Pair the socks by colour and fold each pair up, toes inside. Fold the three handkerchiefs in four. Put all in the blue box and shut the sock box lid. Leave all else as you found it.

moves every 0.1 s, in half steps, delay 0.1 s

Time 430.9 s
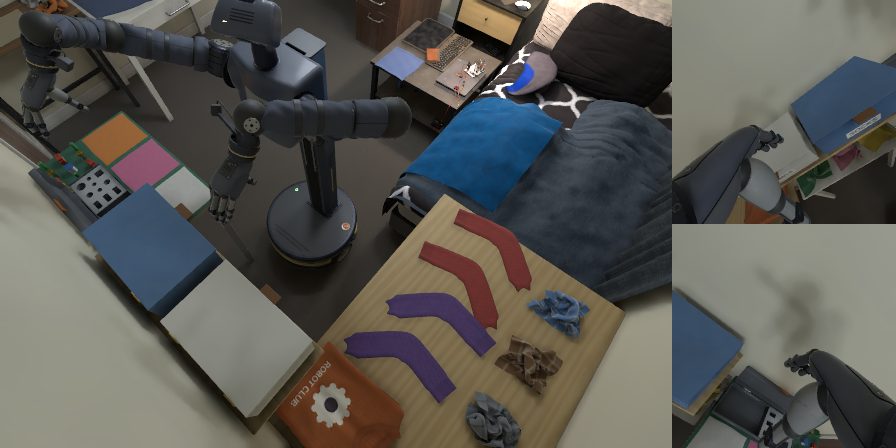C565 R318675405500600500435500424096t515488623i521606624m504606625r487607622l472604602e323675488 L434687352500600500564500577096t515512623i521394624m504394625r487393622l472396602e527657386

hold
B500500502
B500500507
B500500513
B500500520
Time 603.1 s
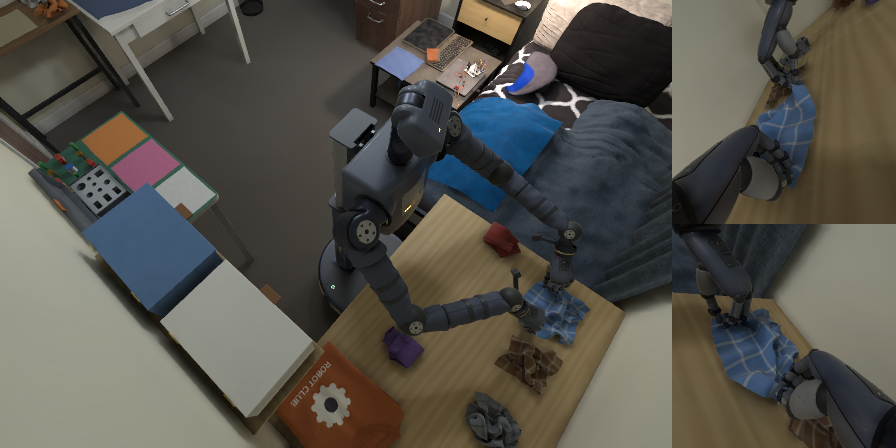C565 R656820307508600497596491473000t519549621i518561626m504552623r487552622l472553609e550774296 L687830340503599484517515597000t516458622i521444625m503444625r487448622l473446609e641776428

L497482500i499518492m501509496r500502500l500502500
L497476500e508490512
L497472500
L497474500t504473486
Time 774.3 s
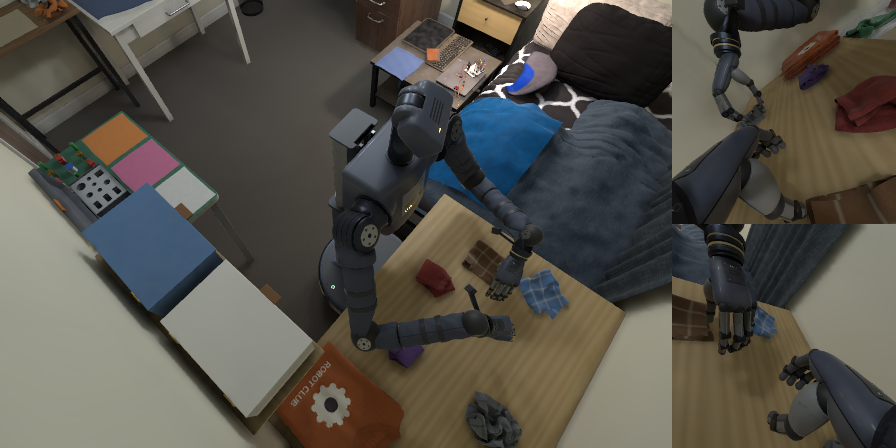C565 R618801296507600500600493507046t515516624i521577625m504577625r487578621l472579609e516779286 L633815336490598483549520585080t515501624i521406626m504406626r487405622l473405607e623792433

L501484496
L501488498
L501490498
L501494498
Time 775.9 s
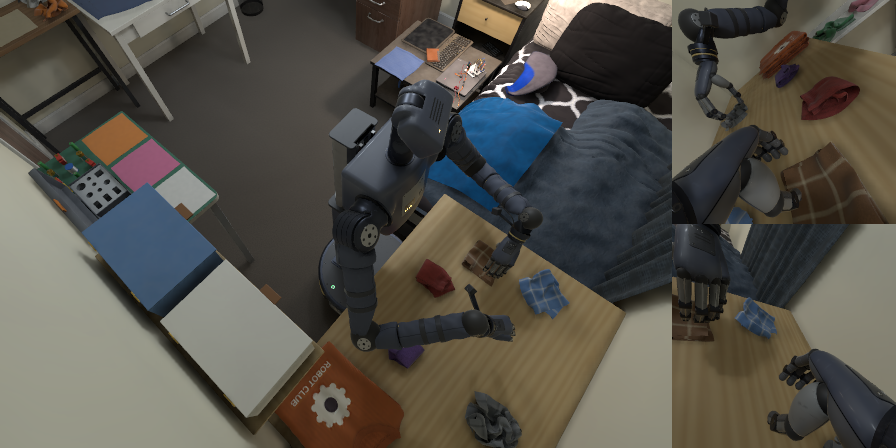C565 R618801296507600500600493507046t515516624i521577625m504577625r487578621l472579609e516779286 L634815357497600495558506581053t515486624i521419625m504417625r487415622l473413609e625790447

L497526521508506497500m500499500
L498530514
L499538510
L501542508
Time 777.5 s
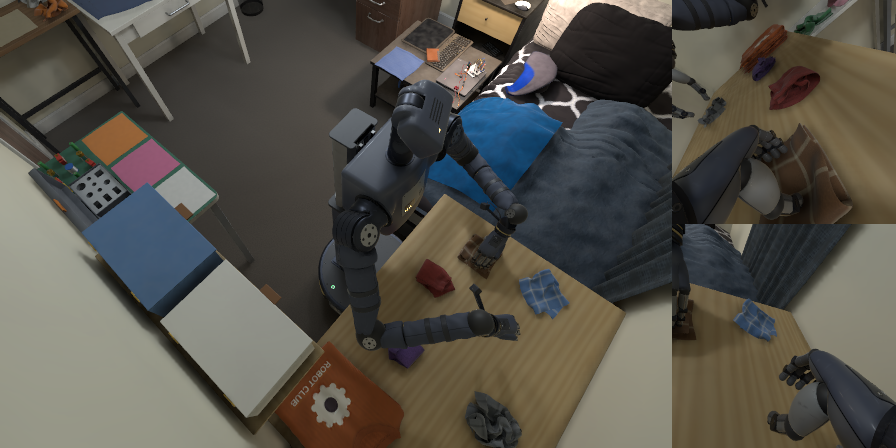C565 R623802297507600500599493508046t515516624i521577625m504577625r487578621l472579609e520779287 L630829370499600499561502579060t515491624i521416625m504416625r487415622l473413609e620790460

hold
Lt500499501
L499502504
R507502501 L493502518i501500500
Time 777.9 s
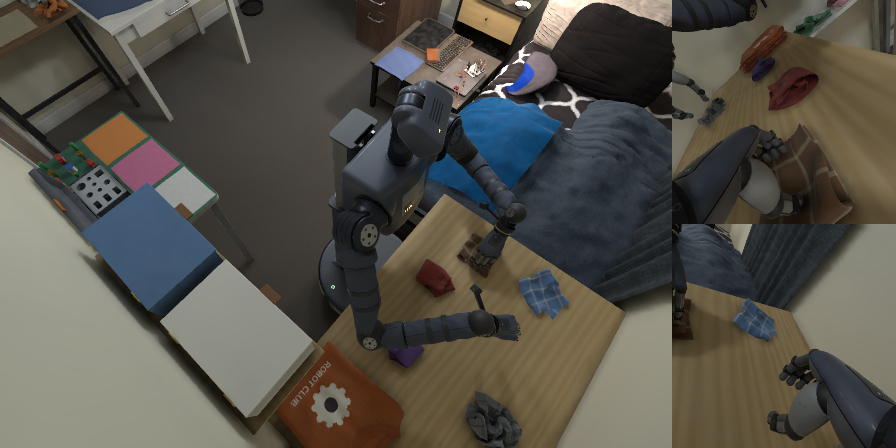C565 R623802296507600500599493508046t515516624i521577625m504577625r487578621l472579609e520779287 L630829370499600499561501579060t515491625i521416625m504416625r487415622l473413609e620790461

R516502503500498503500 L487502531t501500500
R520502504 L482502540t501501500i500501500r500503500l500502500
R521502503 L482502542t501497500i500503500m500502500r500506500l500507500
R521504503 L481502544t501491499i499506500m500503500r500506500
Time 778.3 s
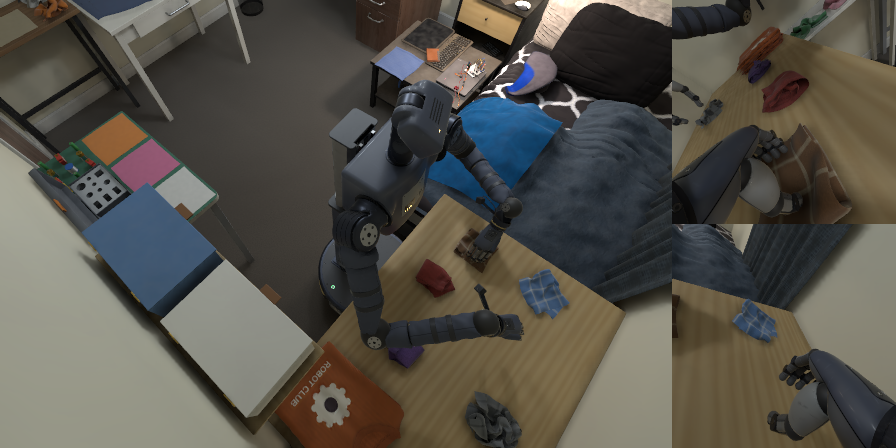C565 R627803297505600501599495509046t515516624i521577625m504577625r487578621l472579609e524779287 L626829378499600499561501579059t514490625i521417625m504416625r487418622l473416610e617788469

R521504503500498500500 L479502546m500503500r500504500
R521502503 L479502546i500505500m500504500r500505500l500504500e478486544
R523502504 L481502544i500504500m500505500r500506500l500505500
R523502504499500502500 L479502546t501500500r500505500l500505500
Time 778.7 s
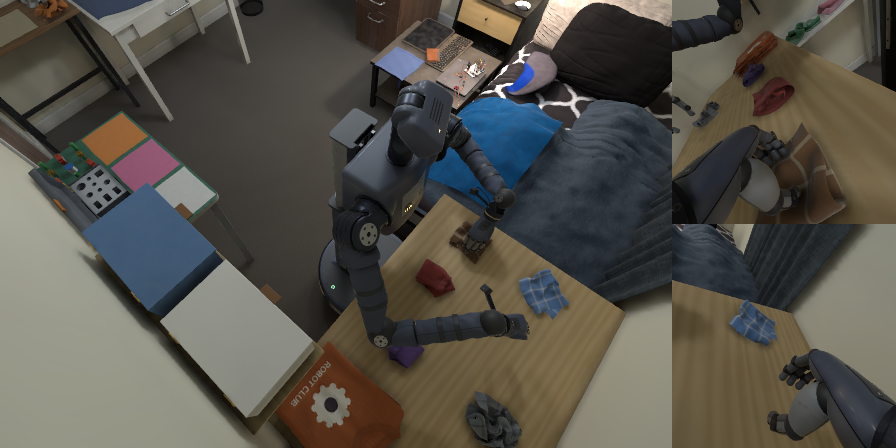C565 R631803297505600501599495510046t515516624i521577625m504577625r487578621l472579609e528779288 L623829386499600499561502579046t515482624i521422625m504420625r487424622l473422610e614785476

R521502503499498502500 L479502546i500503500m500503500r500504500l500504500
R521502503 L481500544m500503500r500503500l500503500
R520504501 L482500542
R520504501 L482502540r500502500l500502500
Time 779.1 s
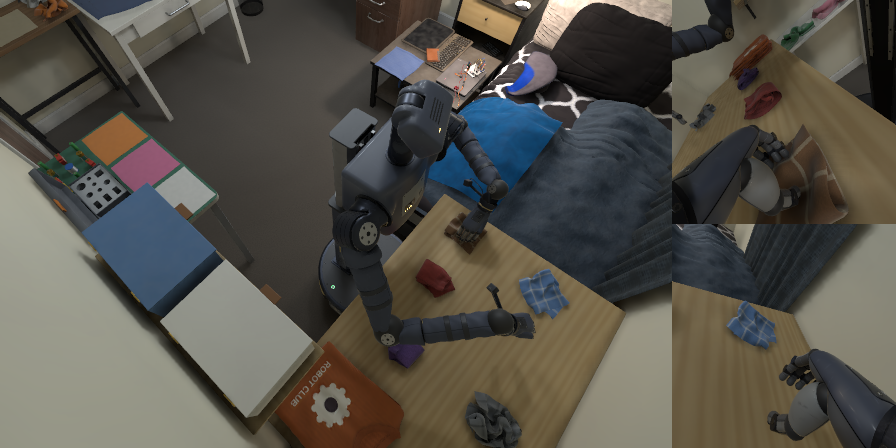C565 R636804298504600500599496511046t515516624i521577625m504577625r487578621l472579609e534778290 L618829397499600499561501579043t516482624i521425625m504424625r487429622l473427609e610778488

R519502503500498500500 L483502538t499500500i500501500m500501500
R519502503 L484502537
R517502502 L484500534
R514502502 L485500529m500501500r500501500l500501500
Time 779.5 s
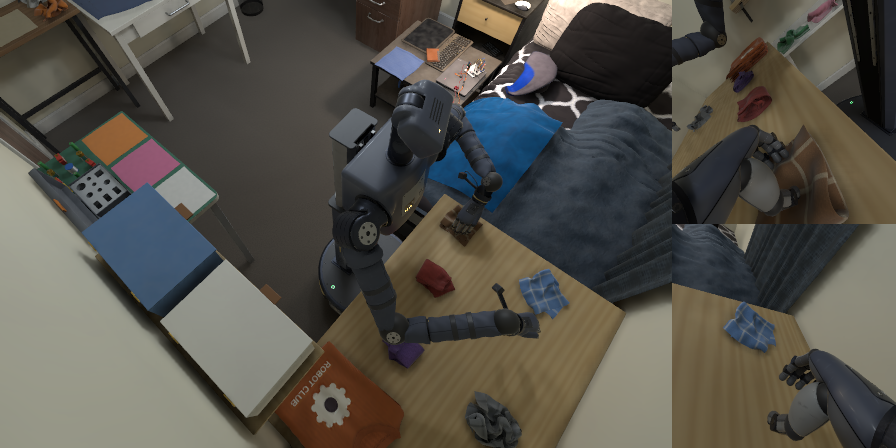C565 R640805299504600501599496511046t515516624i521577625m504577625r487578621l472579609e538777291 L614829404499600499561501579042t515482624i520425625m504425625r487430622l473428610e607771496

R511502502499500502500 L488502526
R511502502 L490502523
R510500501 L493498518i501501500
L498484511500498500500
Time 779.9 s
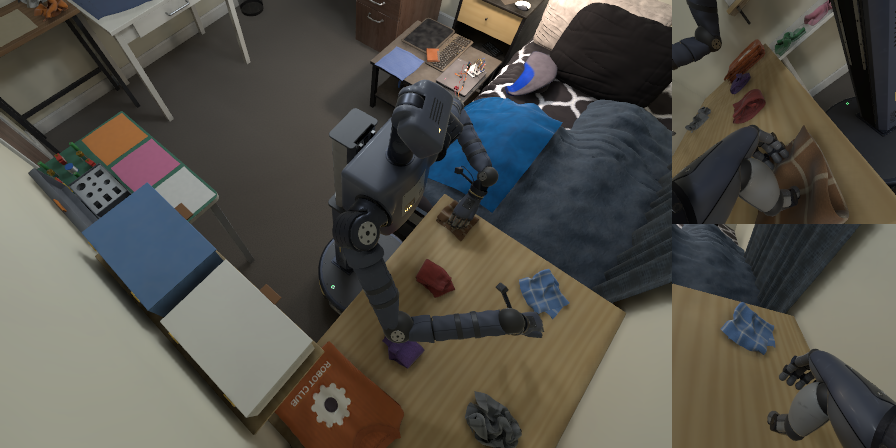C565 R643805299503600500599497512046t515516624i521577625m504577625r487578621l472579609e540777292 L612829409499600499561501579042t515482624i520426625m504426625r488431622l473429610e605768499

R502500501 L506468502500494500500e499488507
L508456497500492500500m500501500
L510450498500492500500t500507500i500491500m500492500r500486500l500487500
L510454498501492498500t500509500i500489500m500490500r500484500l500484500
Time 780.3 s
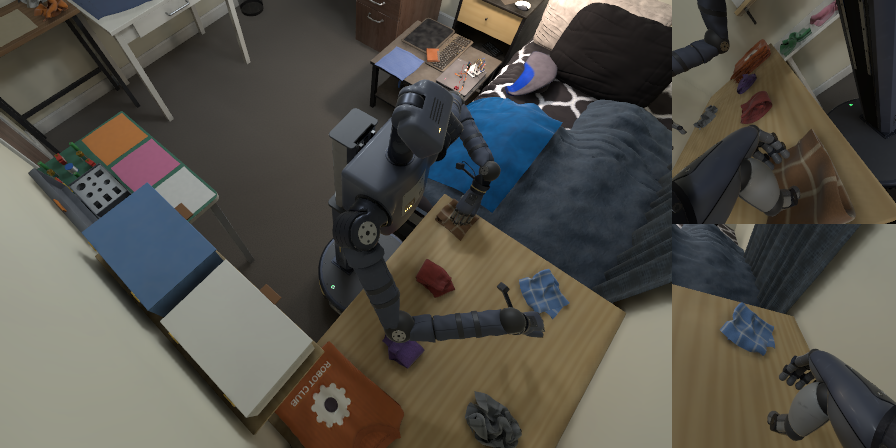C565 R643805299503600500599497512046t515516624i521577625m504577625r487578621l472579609e541776292 L613822410499600499558502582042t515482624i521426625m504426625r487431622l473429610e605764501

L508462497500494500500r500488500
L506478500500496500500m500496500r500495500
hold
hold
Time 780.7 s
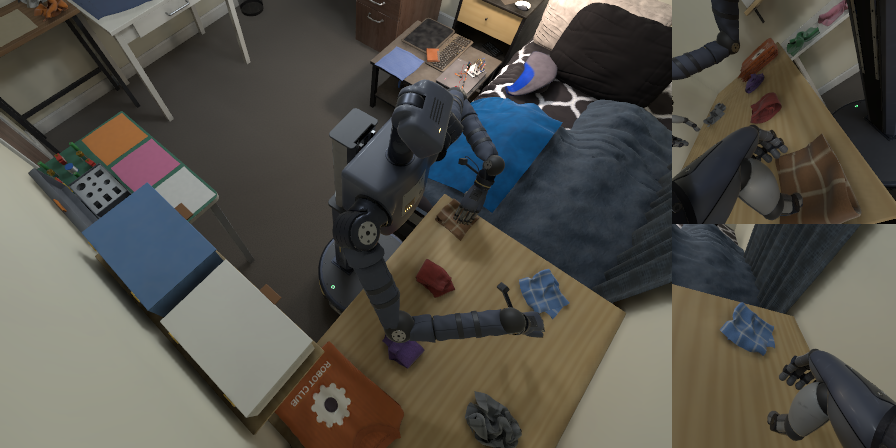C565 R643805299504600500599496512046t515516624i521577625m504577625r487578621l472579609e540776292 L615815409500600499554501584061t515491624i521416625m504416625r487415622l473413610e607761503

hold
L505496494500496500500t500497500i500501500r500505500l500505500
L512492489500490500500t501488500i499505500m500503500
L517488486500486500500t500495500i500503500r500503500l500501500
L519486484499484502500t500491500i500505500m500503500r500501500l500501500
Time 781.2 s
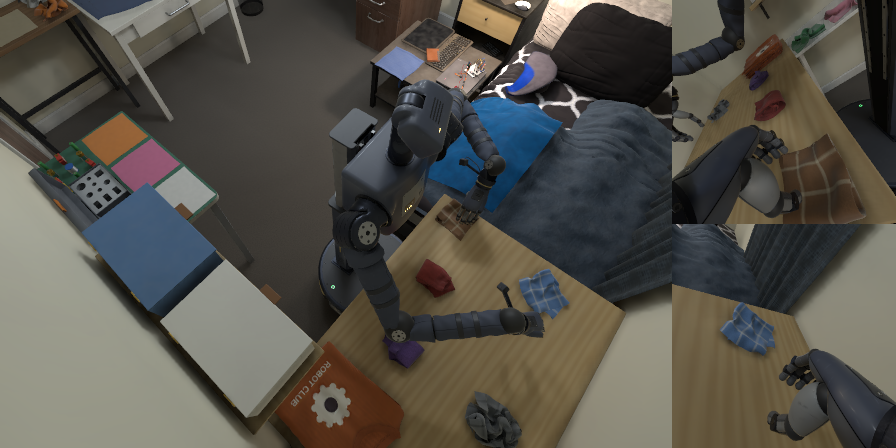C565 R643805299504600500599497512046t515516624i521577625m504577625r487578621l472579609e540776292 L617814408500600499550501587052t515484624i521418625m504417625r487419622l473418610e607761502

L521484481499482502500t501481497i500511499m500507499
L523484480500480500500t500503500i500501500m500502500
L525484477498478499500
L526484472498476499500
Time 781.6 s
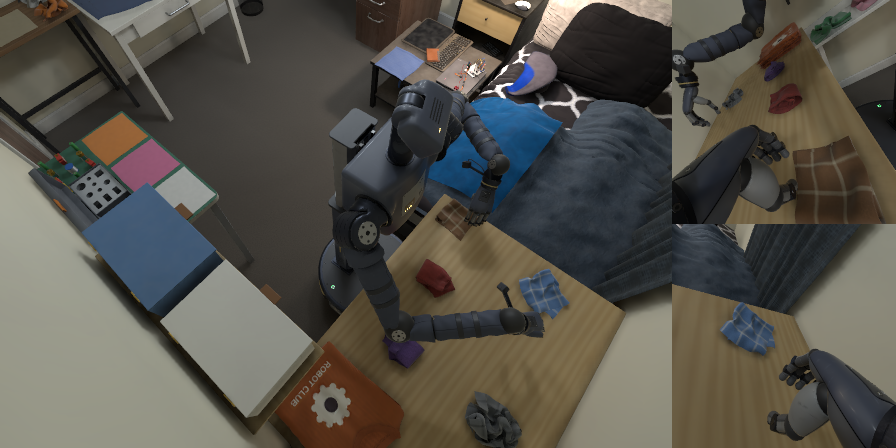C565 R643805299503600500599497511046t515516624i521577625m504577625r487578621l472579609e540776292 L622810404499600498537502593040t515478624i521424625m504422625r487420622l473419610e608763500

L528484471500476500500
L532486469500474500500
L534488466498472499500
L534490463497472500500t500496500i500504500m500504500r500504500l500502500e508536470
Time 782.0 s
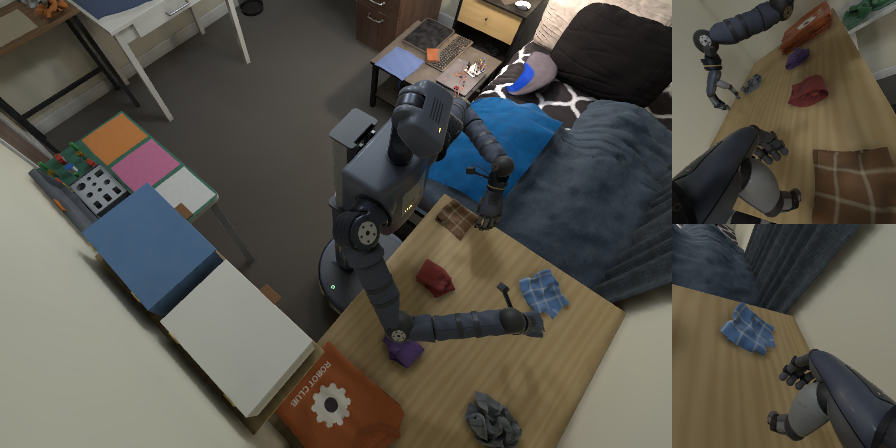C565 R643805299503600500599497511046t515516624i521577625m504577625r487578621l472579609e540776292 L628807397500600498518502598050t515486624i521421625m504421625r487420622l473419610e611767496

L535494462497472500500t500495500i500503500m500501500r500505500l500504500e507540464
L537498460497472497500t501485498i500508499m500504499e507538461
L538500456497472497500t500498500i500502500m500501500e505538457
L536500452496470499500t501488498i500508499m500505499
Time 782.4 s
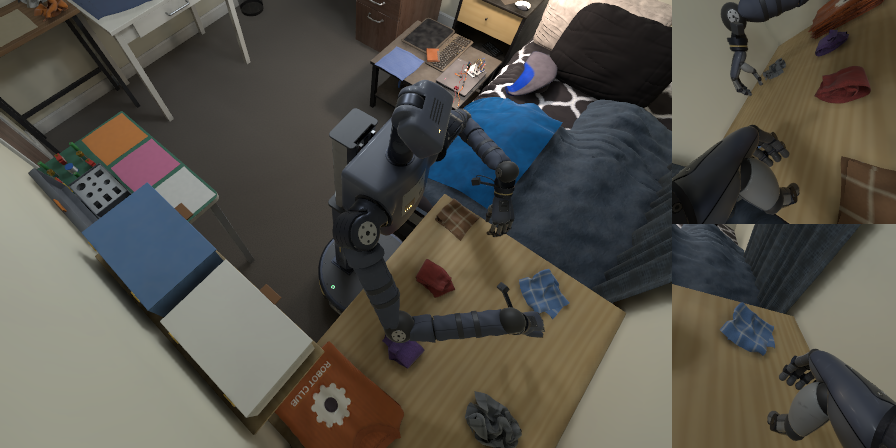C565 R643805299504600500599496511046t515516624i521577625m504577625r487578621l472579609e540776292 L638806387501600496494504600035t516475623i521427625m504424625r487425622l473422610e614777486

L535500451496470499500t499505501i500499500m500501500
L534500448495472496500
L533500446495472496500m500499501
L531500445496472499500
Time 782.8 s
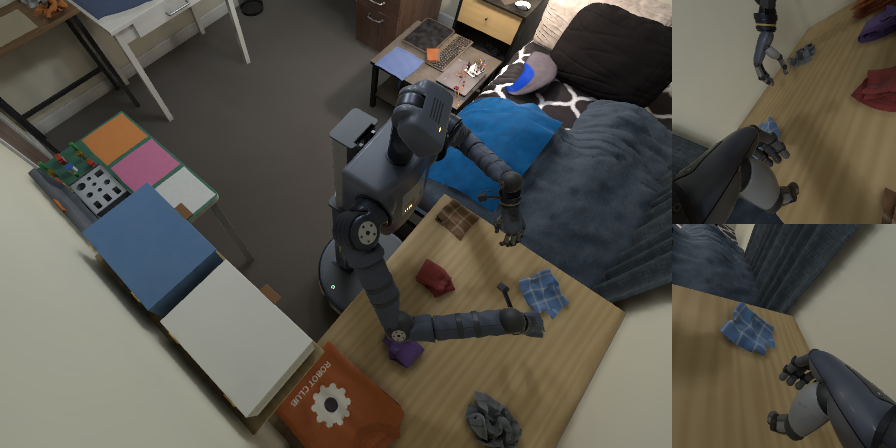C565 R643805299503600500599497512046t515516624i521577625m504577625r487578621l472579609e540776292 L645806375503600493472508596039t515479624i521427625m504425625r487425622l473422610e615786473

L530500444496472499500
L528500443497474497500
L527500444497476497500
L527498444497476497500
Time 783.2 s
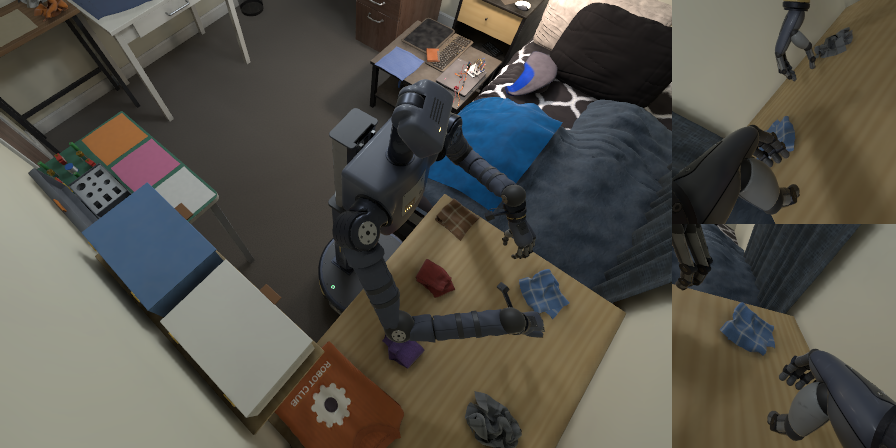C565 R643805299503600500599497511046t515516624i521577625m504577625r487578621l472579609e540776292 L652807363506599492454510588040t514480624i521426625m504425625r487425622l473422610e616793458

L526498448497478497500
L523500451497480497500
L521500454497482497500
L518500458497484497500
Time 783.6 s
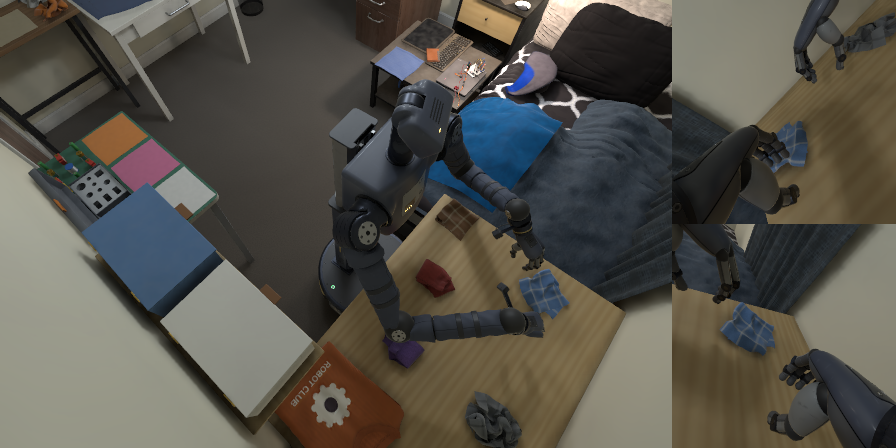C565 R643805299503600500599497511046t515516624i521577625m504577625r487578621l472579609e540776292 L657807353508599491442512580040t514480624i521426625m504425625r487425622l473422610e616795447

L514500465498486499500
L512500471498488499500
L509498484498492499500
hold
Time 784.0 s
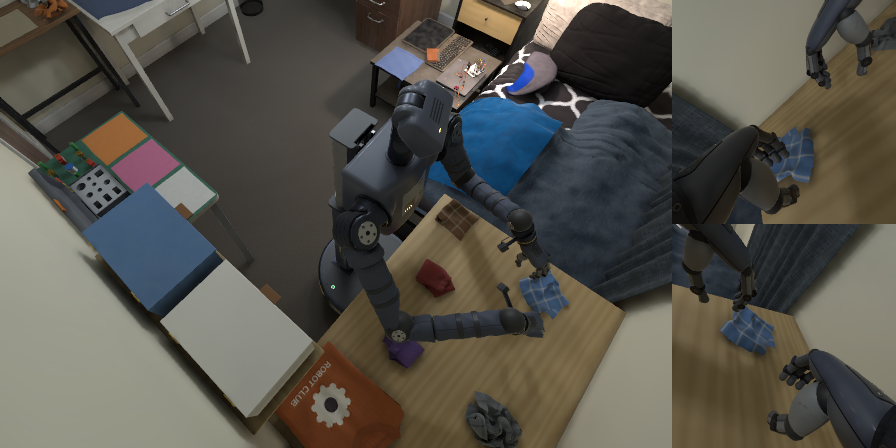C565 R643805299504600500599497512046t515516624i521577625m504577625r487578621l472579609e540776292 L660806345510599490434513574040t514480624i521426625m504425625r487425622l473422610e616796437

hold
R500500500
R498500496 L500500497
R495498485501502498500 L503502490500496500500
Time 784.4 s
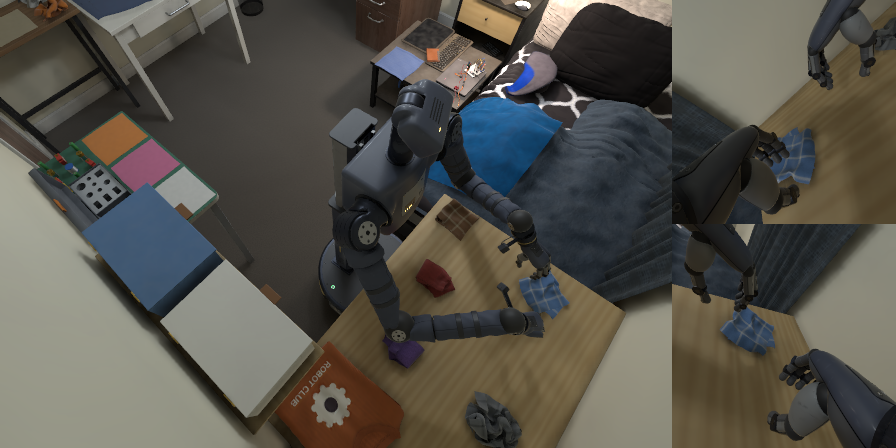C565 R643805299503600500599497512046t515516624i521577625m504577625r487578621l472579609e540776292 L660806345510599490434514574040t514480624i521426625m504425625r487425622l473422610e616796437

R489496472500506497500 L507500482498492499500
R484496463500510497500 L511500475498488499500
R481496457501514496500 L515502471498484499500
R481496452500516494500 L516504466498482499500
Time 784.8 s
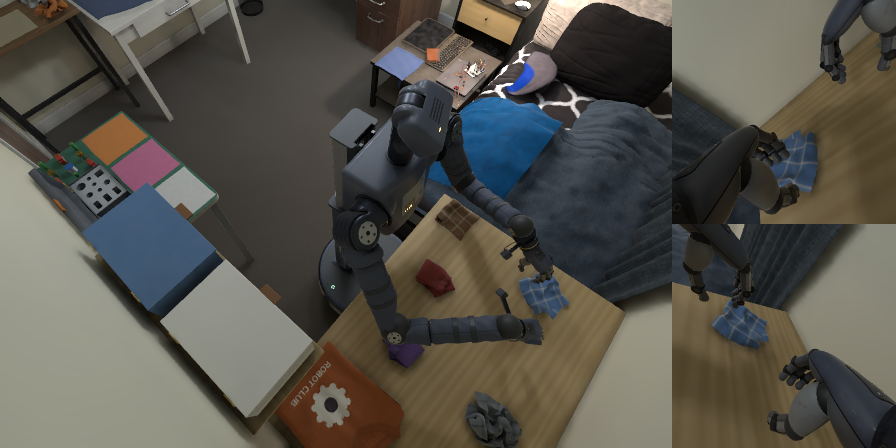C565 R640804291506600500600494504046t515516624i521577625m504577625r487578621l472579609e536777290 L663807340511599490427515567040t514480624i521426625m504425625r487425622l473422610e615797430

R481496449500516494500 L516504463498480499500e504494459
R479494448500518494500 L516504463498478499500e517488465
R479494451499518492500 L517506462500478497500e522484466
R479494453499520492500 L517508462500478497500e520482464
